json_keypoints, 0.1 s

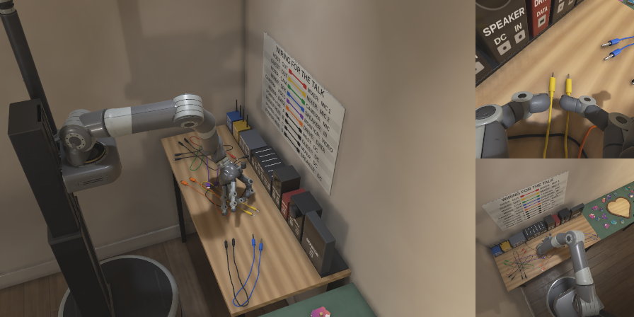R 646 -112 46, 34 -63 -70, -81 -57 13, 11, tips 0 -18 158, 30 125 157, 0 16 160, -30 124 157. Base. Camera 155 -1349 1382, 26 72 -64, 94 -35 -1
{"arm": {"points": [605.8, -36.8, 129.7, 658.8, -103.2, 43.5, 633.3, -121.2, 47.5], "thumb": [0.0, -18.3, 157.7], "index": [30.3, 124.5, 157.0], "middle": [0.0, 16.5, 160.0], "ring": [-30.3, 124.4, 156.8]}, "base": [0.0, 0.0, 0.000]}

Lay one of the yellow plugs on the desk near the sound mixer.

{"arm": {"points": [611.2, -45.2, 124.6, 664.4, -111.4, 38.4, 638.6, -129.7, 42.4], "thumb": [0.0, -18.4, 157.7], "index": [30.3, 125.0, 156.5], "middle": [0.0, 16.8, 160.1], "ring": [-30.3, 125.1, 156.4]}}
